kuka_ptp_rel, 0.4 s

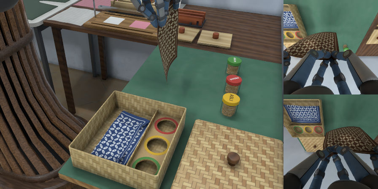R joints 36 74 -86 120 59 -99 37, 647 -64 336, 33 -1 -94, 70 67 24, 0, tips 0 -7 182, 13 0 180, 1 12 183, -12 4 182. L joints 41 90 -96 121 68 -81 34, 657 105 337, 33 -1 -94, -63 74 -23, 9, tips 0 16 180, 14 1 175, 3 -12 182, -4 0 181. Torso joints 451. Base. Camera 856 -829 648, -26 76 -60, 95 32 0

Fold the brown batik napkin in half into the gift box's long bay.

R: PTP_REL {A1 13.03, A2 -0.38, A3 -0.80, A4 4.99, A5 0.80, A6 2.09, A7 -7.61}
L: PTP_REL {A1 -12.30, A2 -0.82, A3 0.78, A4 -5.13, A5 0.39, A6 -3.09, A7 6.57}
L: GRIP(0.0)
